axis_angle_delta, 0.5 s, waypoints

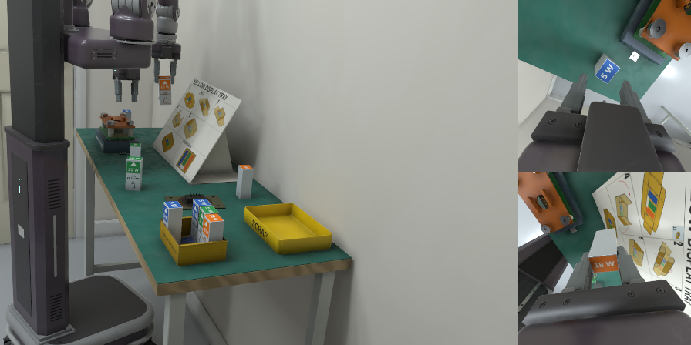R 268 -58 1070, -1 0 -100, 87 -49 0, 42. L 312 256 938, -6 -18 -98, -100 1 6, 58. Base. Camera -790 -1592 1367, 68 67 -31, 72 -69 10

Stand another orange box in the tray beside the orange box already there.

right position: 0.0 0.1 0.0; gripper: 4.0
left position: -0.6 -1.1 -0.1; rotation: 0.22 0.04 0.98 40.4; gripper: 6.1
base: 0.0 0.0 0.0
